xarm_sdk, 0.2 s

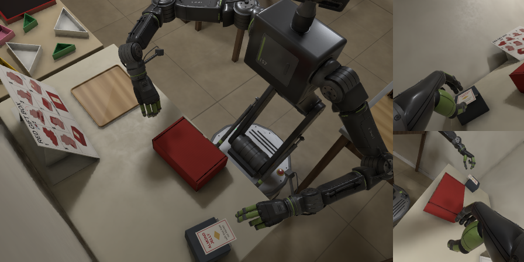R 504 -206 151, 2 0 -100, 14 99 0, 45, tips 15 10 125, 21 70 126, 5 70 125, -12 70 122, -28 72 109. L 519 310 123, 64 -36 -68, -66 21 -72, 27, tips 15 -26 125, 23 -68 126, 6 -68 125, -10 -40 66, -22 -39 60. Base. Camera 881 419 1171, -37 -37 -85, -76 65 5
right.set_servo_cartesian([503.7, -206.4, 150.7, 179.7, 1.3, 172.1])
right.set_gripper_position(394)
right.move_thumb(15.3, 10.1, 124.9)
right.move_index(21.2, 69.6, 125.5)
right.move_middle(4.5, 69.8, 125.4)
right.move_ring(-12.2, 70.0, 121.7)
right.move_little(-27.7, 71.8, 109.2)
left.set_servo_cartesian([519.2, 309.6, 122.8, -133.3, -6.1, -113.7])
left.set_gripper_position(243)
left.move_thumb(15.3, -25.8, 124.5)
left.move_index(23.4, -68.4, 125.6)
left.move_middle(6.5, -68.2, 125.5)
left.move_ring(-9.8, -40.0, 65.7)
left.move_little(-21.6, -39.0, 59.6)
base.move(0.0, 0.0, 0.0)

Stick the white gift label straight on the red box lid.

right.set_servo_cartesian([512.0, -230.7, 150.7, 182.1, 0.0, 178.6])
right.set_gripper_position(291)
right.move_thumb(15.3, 24.1, 124.9)
right.move_middle(4.5, 69.7, 125.4)
right.move_ring(-12.2, 69.9, 121.7)
right.move_little(-27.6, 71.7, 109.2)
left.set_servo_cartesian([536.6, 315.6, 100.6, -132.5, -6.4, -111.4])
left.set_gripper_position(247)
left.move_thumb(15.4, -25.5, 124.6)
left.move_index(23.3, -67.8, 125.8)
left.move_middle(6.5, -68.1, 125.8)
left.move_ring(-9.9, -40.0, 65.8)
left.move_little(-21.3, -39.0, 59.7)
